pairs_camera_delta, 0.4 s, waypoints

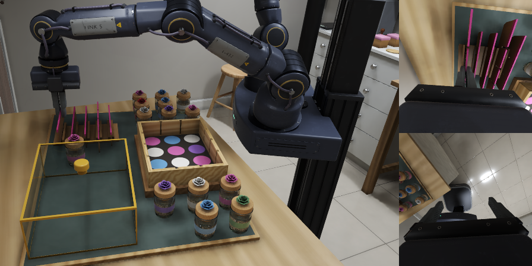R -86 -421 1286, -7 87 48, 6 -48 87, 110. L -368 -56 956, -7 87 49, 97 -7 25, 2. Base. Camera 1384, 7 -87 -48

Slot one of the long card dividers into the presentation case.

R: position x=+0 y=+0 z=+0 rotation rx=+0.0 ry=+0.0 rz=+0.1 | L: position x=+68 y=-50 z=-52 rotation rx=+0.0 ry=-0.1 rz=+0.1 grip=-2 | base forward=+0 left=+0 turn_left=+0.0
